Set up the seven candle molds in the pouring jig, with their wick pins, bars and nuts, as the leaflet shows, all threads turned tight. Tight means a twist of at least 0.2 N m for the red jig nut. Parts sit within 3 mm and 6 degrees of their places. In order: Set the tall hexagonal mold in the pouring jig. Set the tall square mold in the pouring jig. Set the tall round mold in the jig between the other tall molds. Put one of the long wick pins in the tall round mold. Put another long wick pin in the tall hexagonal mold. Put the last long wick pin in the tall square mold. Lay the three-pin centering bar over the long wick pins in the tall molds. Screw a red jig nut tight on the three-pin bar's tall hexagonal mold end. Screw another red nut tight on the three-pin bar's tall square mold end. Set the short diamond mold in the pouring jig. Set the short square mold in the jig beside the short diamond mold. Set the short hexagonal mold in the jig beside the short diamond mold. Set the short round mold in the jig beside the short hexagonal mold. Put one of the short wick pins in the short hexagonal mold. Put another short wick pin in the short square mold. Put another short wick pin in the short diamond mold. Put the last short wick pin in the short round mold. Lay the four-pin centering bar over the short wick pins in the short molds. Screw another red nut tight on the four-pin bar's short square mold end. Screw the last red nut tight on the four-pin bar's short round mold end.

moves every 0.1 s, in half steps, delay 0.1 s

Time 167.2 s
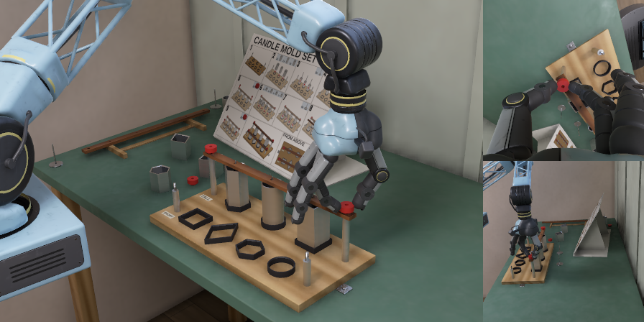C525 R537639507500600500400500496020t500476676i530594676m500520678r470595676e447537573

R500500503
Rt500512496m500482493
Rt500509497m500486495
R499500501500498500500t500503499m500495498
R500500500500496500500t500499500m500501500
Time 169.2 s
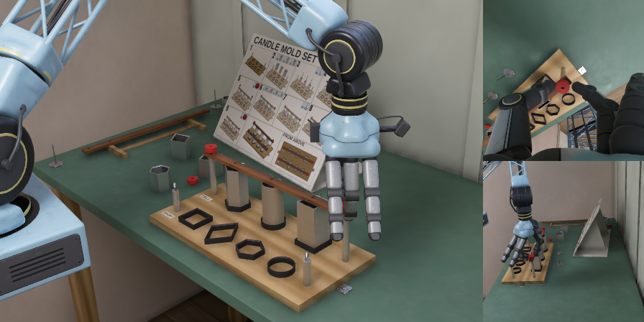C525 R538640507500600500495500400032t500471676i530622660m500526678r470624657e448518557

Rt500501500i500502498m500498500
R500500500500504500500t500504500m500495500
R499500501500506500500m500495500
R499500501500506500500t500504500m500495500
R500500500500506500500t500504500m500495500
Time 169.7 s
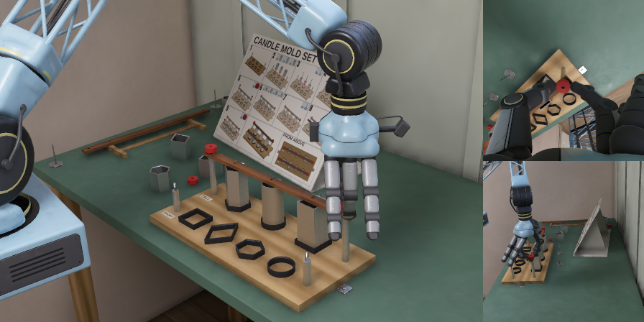C525 R537640507500600500492500400025t500474676i530625657m500522678r470623659e448518558

R500500500500506500500t500501500m500499500
R500500500500506500500t500506498i500498502m500489496r500501499
R500500500500504500500t500514495i500493506m500477490r500497502
R500500500500508500500t500520492m500468485r500493505
R500498500500532500500i500492506r500492506e500518517
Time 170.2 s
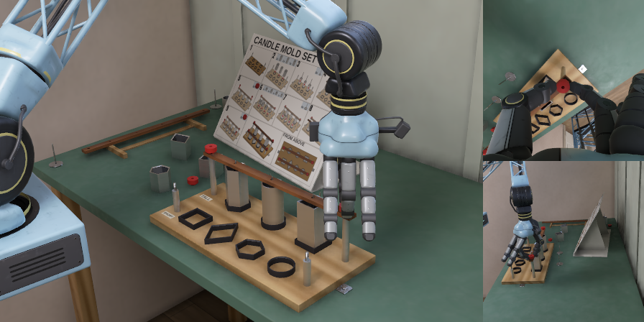C525 R537640507500600500487500401021t500476675i530621661m500520678r470619662e447518558

R499498501500560500500t500520492i500492506r500495504
R499500501501574501500i500492506r500498502e498536533
R500498500503578500500i500492505
R500498500500578500500i500492505r500499501
R501498499500578500500i500492505r500498501e501540530
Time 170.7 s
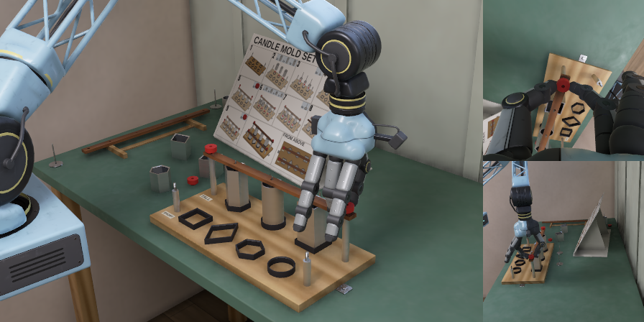C525 R537640507500600500436500423019t500477675i530608669m500519677r470609669e447525565

R501500499501578501500i500492505r500499501
R500500500501574501500
R500500500500550500500
hold
hold
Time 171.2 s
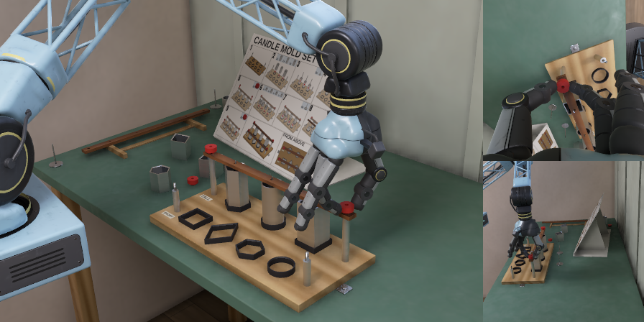C525 R537640507500600500405500470019t500477675i530600675m500519677r470606671e447534571

hold
hold
hold
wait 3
R500496500t500512496m500481493r500501499
R500494500t500502499m500497499r500501500e500504503
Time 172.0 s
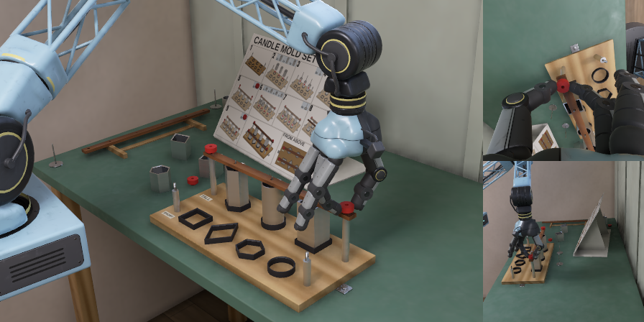C525 R537640507500600500405500469019t500477675i530600675m500519677r470607671e447534571

R500492500t500499500m500501500
R500490500r500501499
Rt500499499m500500499
Rt500499500
Rt500496500m500503500
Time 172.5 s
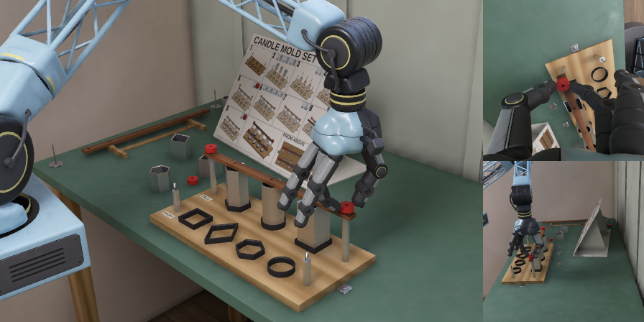C525 R537639507500600500405500470023t500475675i530600675m500521678r470606671e447534571

Rm500504500
Rt500498500
R500500500500492500500i500512493m500503500r500509494
R499502499500462500500i500515491r500514490
R500504497500430500500t500499500i500513491e500468477
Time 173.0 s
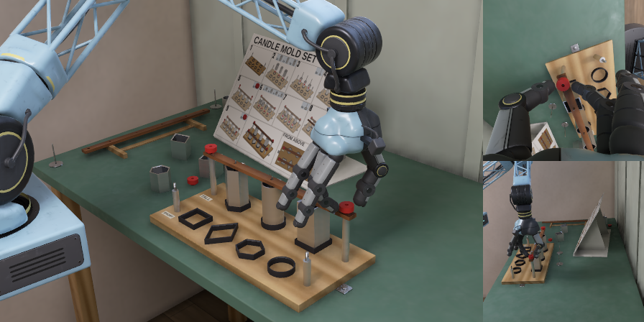C525 R537639507500600500406500465030t500472675i530606671m500526678r470611668e447533571

R500506497500414500500i500509494m500501500r500508494
R501506499500412500500i500506495r500506495e502462470
R501504499499420499500i500506495r500505496
R500502500499450499500i500505496
Ri500505496
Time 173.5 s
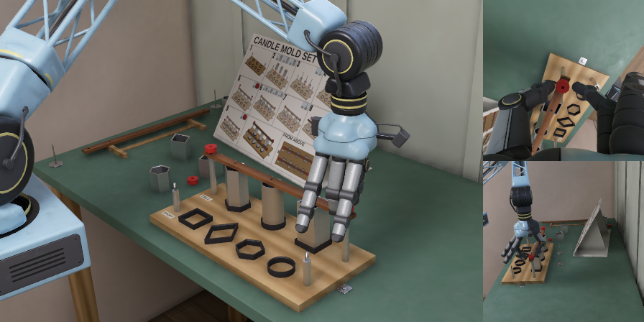C525 R537640507500600500453500411032t500471675i530615665m500527678r470623659e448524564

hold
Ri500505496r500501499
Rt500501500i500506494m500498500
R500500500500502500500t500504500m500495500
R500500500500504500500
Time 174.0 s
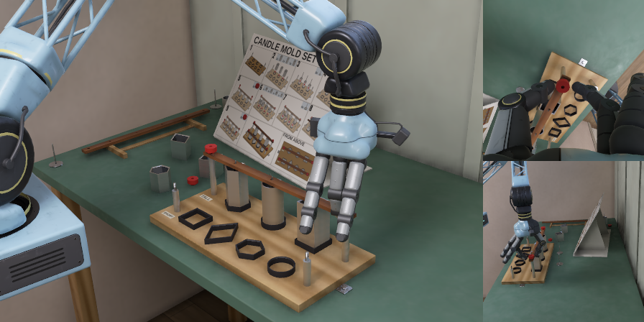C525 R537640507500600500456500410031t500471675i530622660m500526678r470624657e447523563

R500500500500506500500m500495500
R500500500500506500500t500504500m500495500
R500500500500506500500t500499500i500501500m500495500
R500500500501506501500t500503499i500500501m500494498r500499501
R500500500503506500500t500511496i500495505m500482492r500495504
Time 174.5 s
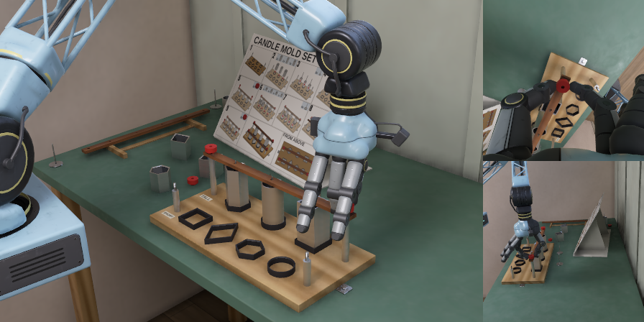C525 R537640507500600500451500413023t500474676i530625656m500521678r470625657e447524563

R500500500501510499500t500519493i500492507m500472487r500493506e498508507
R500498500500530500500t500520493i500490508m500471486r500493506
R501498501499552501500t500520492i500491507m500471486r500492506
R501498501500562500500i500492506m500470486r500492506
R500500500500564500500i500492505r500492506e501532524
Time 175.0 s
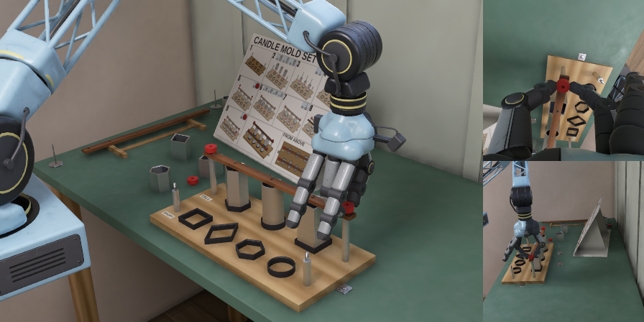C525 R537640507500600500430500429020t500476675i530614666m500519677r470615665e447527566

R503500497500564500500i500493504r500492505
R504498493500558500500i500494504r500492505
R503498494501536499500i500493504
Rr500494503
Ri500497501
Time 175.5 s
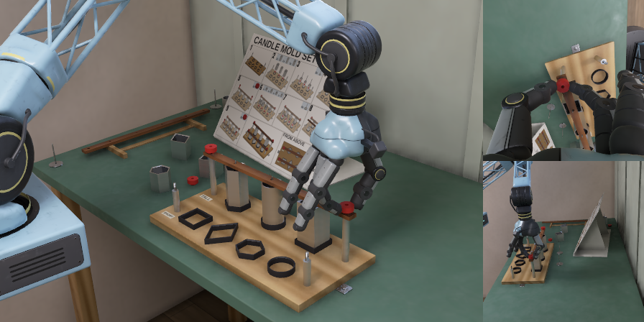C525 R537640507500600500406500466019t500477675i530603673m500519677r470604672e447533570

Ri500497501r500496502
Rt500514495m500479491
R501496499500502500500t500504499i500500501m500494498r500501500
R501494499t500499500i500502500m500500501r500502499e500504503
R500492497m500500499e500504503
R500492497t500499499m500500499
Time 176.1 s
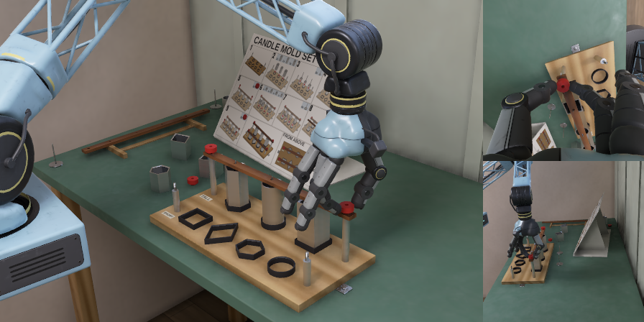C525 R537640507500600500406500466022t500475675i530601674m500521678r470601674e447533571

R500494500t500499500m500500499
Rt500497500m500503500
Rm500503500
Rt500498500
R500500500500492500500i500508494m500503500r500510494
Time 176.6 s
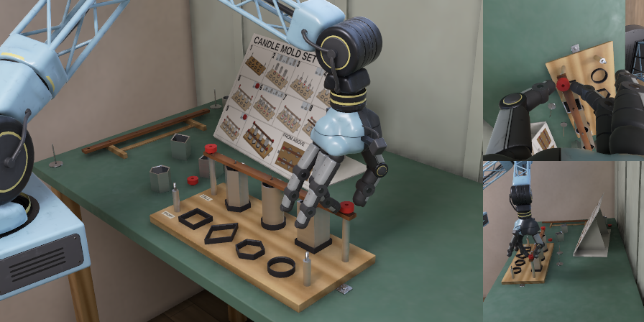C525 R537639507500600500406500466028t500472675i530601674m500523678r470602673e447533571

R500502500500458500500i500514490m500503500r500516490
R500504497500426500500t500499501i500513491r500515489e502468476
R500506497499412499500i500515489r500511491
R501506499499410499500i500511491r500505496
R500504500500430500500i500508493
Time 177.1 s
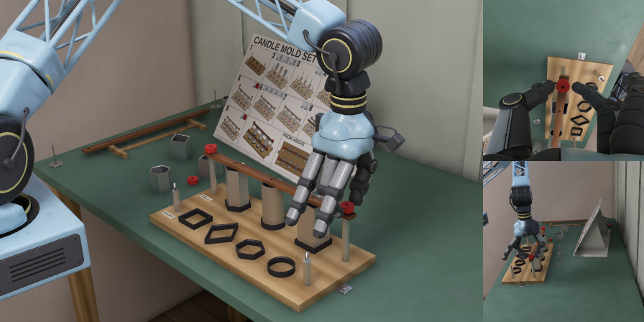C525 R537640507500600500436500423032t500471676i530618662m500526678r470616664e447528566

R499500499500464500500
R500500500i500502498r500505496e499502501
Rr500504496
hold
R500500500500502500500t500504500i500501500m500498501
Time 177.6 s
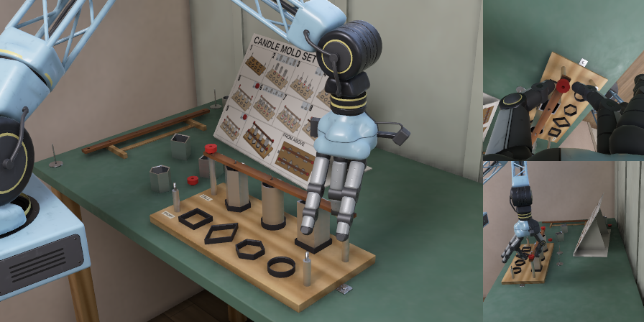C525 R537640507500600500456500410032t500471676i530624657m500526678r470621660e447524563

R499500501500504500500t500505500m500496501
R499500501500506500500t500505500m500496500
R500500500500506500500t500505500m500494500
R500500500500506500500t500501500m500494500
R500500500500506500500m500499500
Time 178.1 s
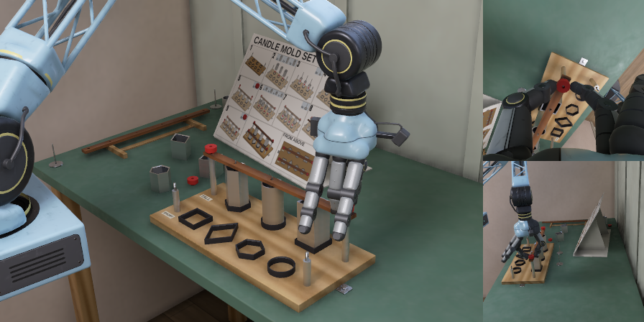C525 R537640507500600500452500412023t500476676i530625657m500522678r470620661e447524563

R500500500500506500500t500508497i500498502m500489495r500503497
Rt500517494i500495505m500477490r500499501
R500500500500516500500t500522491i500491508m500469485r500495504
R500500500500540500500i500491507r500493505
R499500499500556500500t500521491i500492506r500493505e501528521
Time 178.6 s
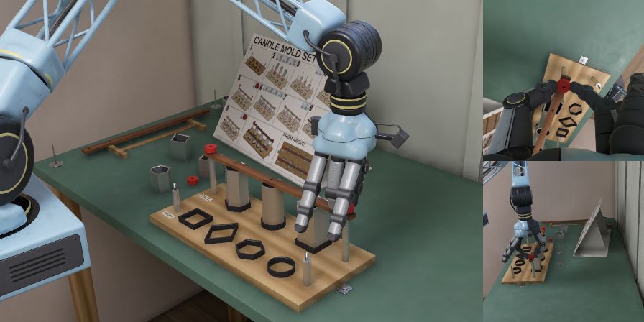C525 R537640507500600500443500418020t500477676i530618663m500520678r470617664e447525564

R499498499500562500500i500492506r500492505
R501500496500564500500i500492505r500492505
R503500494500562500500i500492505r500492505e505532520
R502498493500548500500i500495503r500492505
R502498493500526500500i500494503
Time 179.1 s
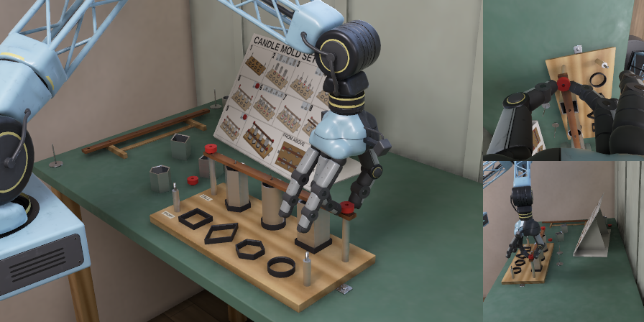C525 R537640508500600500409500458018t500477675i530606671m500519677r470605672e447532570

hold
hold
R500496494t500516494i500498501m500477491
R500494494t500505498i500501500m500492497
R500492494t500499500i500502499m500501500r500501500
R500490497
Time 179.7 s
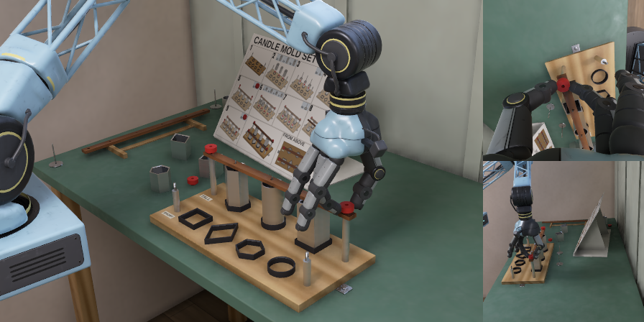C525 R537640508500600500407500464020t500476676i530601674m500520678r470600675e447533571

R500490497
Rt500500499m500500499r500499500
Rt500497500m500503500r500500499
Rt500495500i500507496m500505500r500507495
Rt500495500i500514491m500505501r500516489
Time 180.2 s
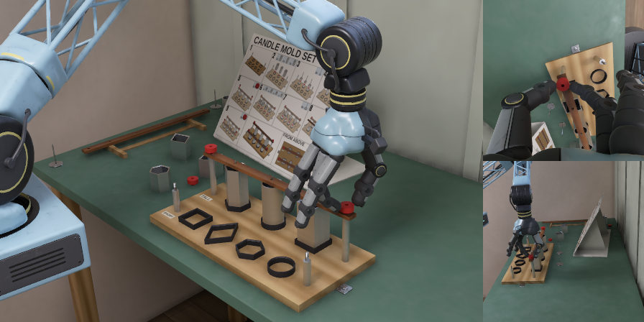C525 R537639507500600500406500465025t500474676i530603673m500522677r470600674e447533570

R500502500500496500500t500499500i500516489m500502500r500516489
R500504500500468500500t500499500i500513490m500502500r500515489e502490490
R500504497500434500500i500509493m500501500r500510492
R500504497500416500500i500506495r500507494e503462472
R501504499500412500500
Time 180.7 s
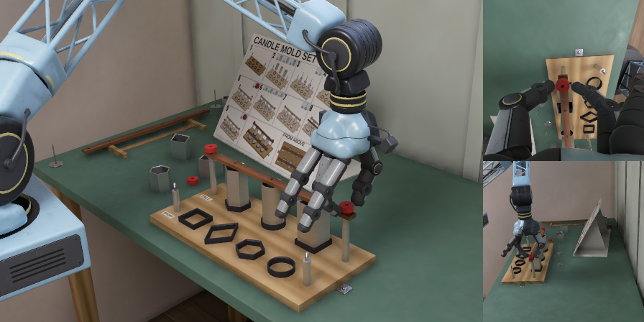C525 R537639507500600500422500437032t500471676i530623659m500526678r470621659e447530568

R503504500500424500500i500501499e502468473
R501502499501458499500i500502498
hold
R500500500499500499500r500501500
hold
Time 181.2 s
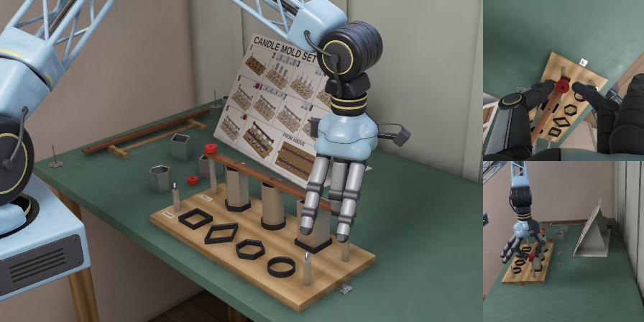C525 R537640507500600501456501410032t500471676i530623659m500526678r470624657e448523562

hold
R500500500500504500500t500503500i500502498m500498500
Rt500505500m500496500
R499500501501506501500
R500498500501506501500t500505500m500496500
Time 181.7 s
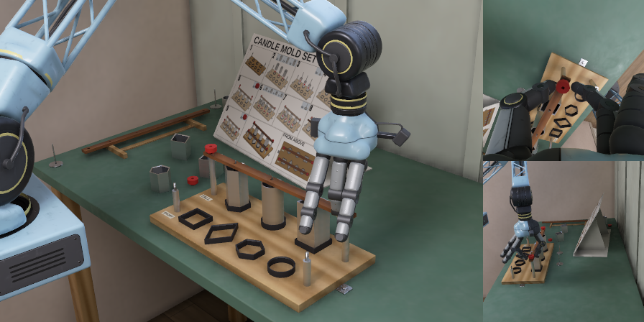C525 R537640507500600500454500411027t500474676i530622659m500524678r470625657e447524563

R501500499500506500500t500505500m500496500
R500500500500504500500t500499500m500496500
R499500499500506500500t500504499m500496499r500499501
R500500497500510500500t500511496i500499500m500484494r500496503
R500500500500528500500t500520492i500496504m500474488r500493506
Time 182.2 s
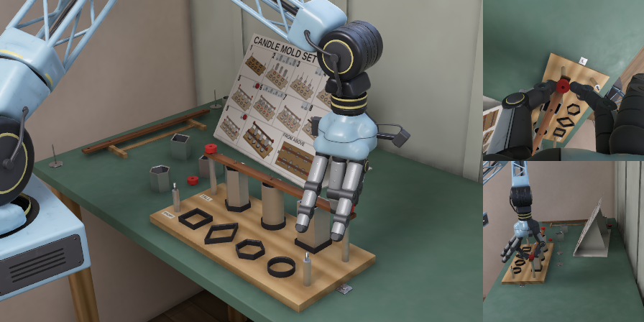C525 R537640507500600500449500414022t500475676i530622660m500521678r470625657e448524563

R500500500500548500500t500522491i500493506m500471487r500493506e500526523
R500500500500560500500t500522491i500493505m500471486r500492506
R500500500500562500500i500493505r500492506
R499500501501562501500i500493505r500492506e501530521
R496500504501558501500i500493505r500492505
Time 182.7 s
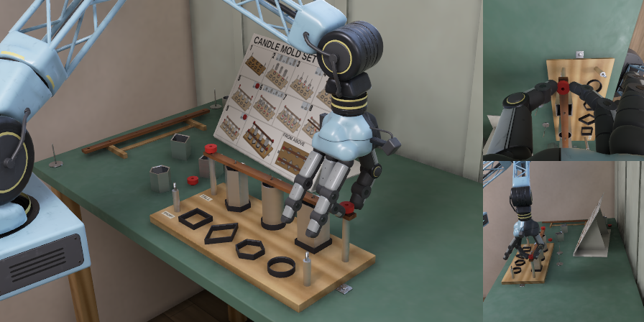C525 R538640506500600500416500445019t500477675i530611668m500520677r470613666e448530568

R497500506500536500500r500492505
R499500501500514500500i500498501m500471487
Ri500501499r500494504
hold
R499498501t500515494i500503498m500478491r500497501
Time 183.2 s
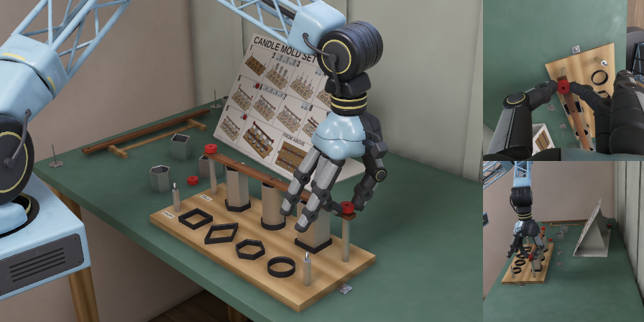C525 R537640507500600500406500465019t500478675i530603673m500519677r470603673e448534571

R499496501t500505498i500502499m500492497r500501499
R499494501t500499500m500500501r500504498
R499492501m500501500r500504498
R499490501
Rt500500499m500500499
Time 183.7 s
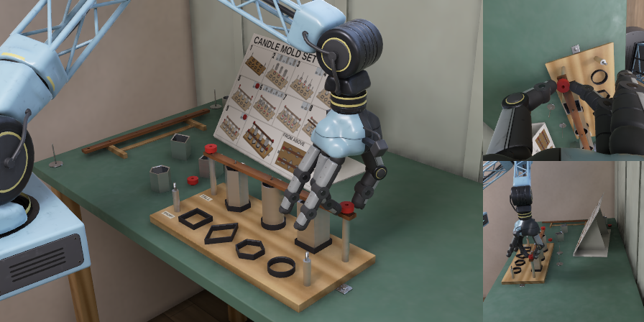C525 R537639507500600500406500465023t500475676i530605672m500522678r470604672e447533570

Rt500497500i500501499m500502500r500501499
Rt500495500m500504500
Rt500496500r500501499
R500500500500498500500t500499500i500507495m500501500r500510493
R501502499500470500500t500499500i500515490m500502500r500514490e502492493
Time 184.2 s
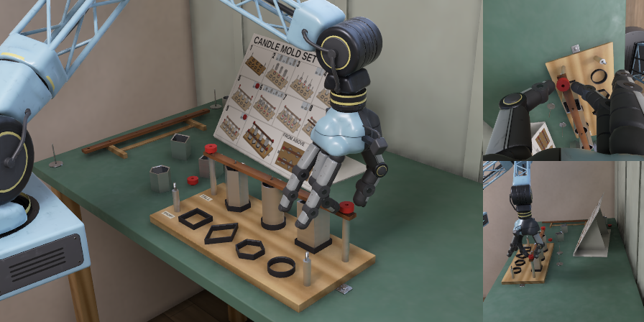C525 R537639507500600500406500465030t500472676i530601674m500525678r470605671e447533570

R500504497500436500500r500515489
R500506497500416500500i500518486r500511492
R500504500500412500500i500510492e500460469
R500504500499422499500i500509492r500503497
R500502500499454499500i500508493
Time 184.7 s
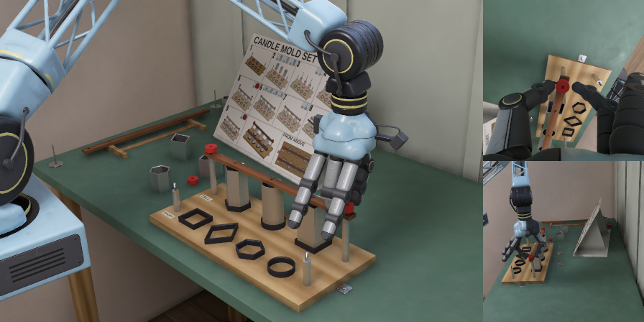C525 R537640507500600500445500417032t500471676i530618663m500526678r470623658e448526565

Ri500505496r500501499
Ri500505496
Ri500502498
Rt500502500m500499500
R500500500501504501500t500504500m500496500
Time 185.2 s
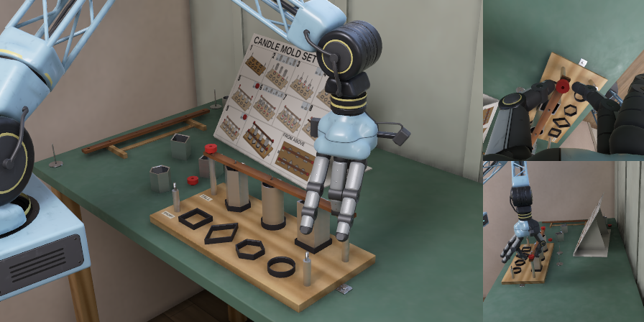C525 R537640507500600500456500410032t500471676i530624658m500526678r470625657e447523563

Rt500504500
R500500500500506500500t500504500i500502498m500496500
R500500500500506500500t500504500m500496500
R500500500500506500500t500499500m500496500
R501500499500506500500t500501500m500499500
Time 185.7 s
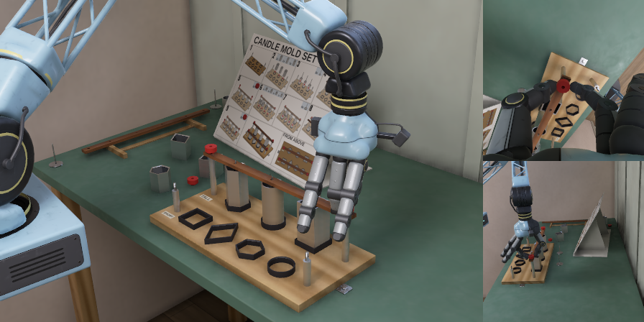C525 R537640507500600500452500412023t500475676i530622659m500522678r470624657e448524563

R500500500500506500500t500508497i500500499m500488496r500497503
R500500500500512500500t500517494i500497503m500477490r500493506e500510508
R500500500500532500500t500521491i500493505m500470486r500493506
R500500500500552500500t500520492i500493505m500472487r500492506
R500498500500560500500t500521492i500492506m500471487r500492506e500528523
